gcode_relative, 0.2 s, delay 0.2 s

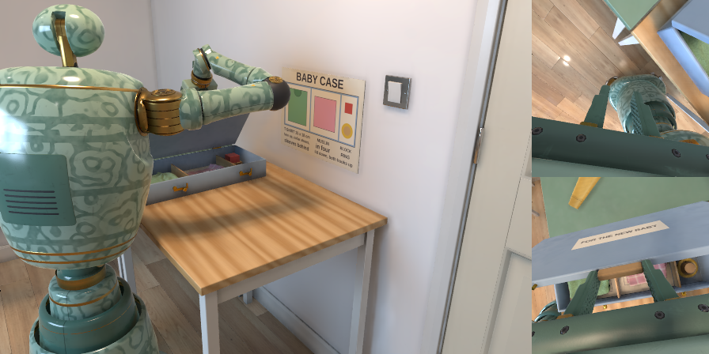R 498 -207 272, 37 32 -87, 65 -76 0, 60. L 363 183 161, 9 -10 -99, -29 -95 7, 30. Base. Camera -946 -602 592, 93 9 -36, 10 -100 0

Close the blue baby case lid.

T1 G91 G1 X-7.9 Y-6.4 Z-8.7 A1.0 B-1.2 C0.3 S54.9
